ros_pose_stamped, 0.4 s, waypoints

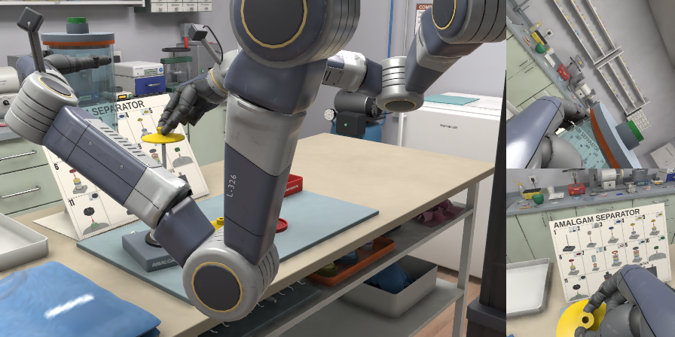R 606 -36 276, 26 60 -75, 91 -41 -1, 8, tips 16 29 124, 16 60 125, 7 45 62, -10 42 56, -22 42 51. L 559 174 426, 34 -93 12, -94 -34 0, 94, tips 15 7 124, 20 -101 126, 4 -102 126, -13 -102 122, -28 -103 103. Base. Camera -280 663 515, 65 -70 -28, -73 -68 0
right_pose: {position: {x: 0.6064, y: -0.0363, z: 0.2764}, orientation: {x: -0.788, y: -0.507, z: -0.292, w: 0.194}}
right_gripper: {position: 0.0084}
right_thumb: {thumb_x: 0.0158, thumb_y: 0.0291, thumb_z: 0.1243}
right_index: {index_x: 0.0161, index_y: 0.0603, index_z: 0.1253}
right_middle: {middle_x: 0.0068, middle_y: 0.0447, middle_z: 0.0624}
right_ring: {ring_x: -0.0101, ring_y: 0.0425, ring_z: 0.0558}
right_little: {little_x: -0.0218, little_y: 0.0417, little_z: 0.0509}
left_pose: {position: {x: 0.5594, y: 0.1740, z: 0.4258}, orientation: {x: 0.545, y: -0.381, z: 0.613, w: 0.427}}
left_gripper: {position: 0.0938}
left_thumb: {thumb_x: 0.0145, thumb_y: 0.0072, thumb_z: 0.1244}
left_index: {index_x: 0.0202, index_y: -0.1011, index_z: 0.1255}
left_middle: {middle_x: 0.0037, middle_y: -0.1020, middle_z: 0.1258}
left_ring: {ring_x: -0.0127, ring_y: -0.1015, ring_z: 0.1216}
left_little: {little_x: -0.0280, little_y: -0.1032, little_z: 0.1029}
base: {forward: 0.0000, left: 0.0000, turn_left: 0.000}

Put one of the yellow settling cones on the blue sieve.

right_pose: {position: {x: 0.6063, y: -0.0361, z: 0.2701}, orientation: {x: -0.787, y: -0.507, z: -0.291, w: 0.194}}
right_gripper: {position: 0.0000}
right_thumb: {thumb_x: 0.0181, thumb_y: 0.0441, thumb_z: 0.1203}
right_index: {index_x: 0.0181, index_y: 0.0465, index_z: 0.1204}
right_middle: {middle_x: 0.0068, middle_y: 0.0448, middle_z: 0.0623}
right_ring: {ring_x: -0.0104, ring_y: 0.0421, ring_z: 0.0561}
right_little: {little_x: -0.0214, little_y: 0.0419, little_z: 0.0511}
left_pose: {position: {x: 0.5593, y: 0.1740, z: 0.4267}, orientation: {x: 0.544, y: -0.381, z: 0.613, w: 0.428}}
left_gripper: {position: 0.0793}
left_thumb: {thumb_x: 0.0164, thumb_y: -0.0308, thumb_z: 0.1265}
left_index: {index_x: 0.0202, index_y: -0.0831, index_z: 0.1285}
left_middle: {middle_x: 0.0042, middle_y: -0.0900, middle_z: 0.1269}
left_ring: {ring_x: -0.0127, ring_y: -0.0952, ring_z: 0.1226}
left_little: {little_x: -0.0276, little_y: -0.1038, little_z: 0.1027}
base: {forward: 0.0000, left: -0.0001, turn_left: 0.000}
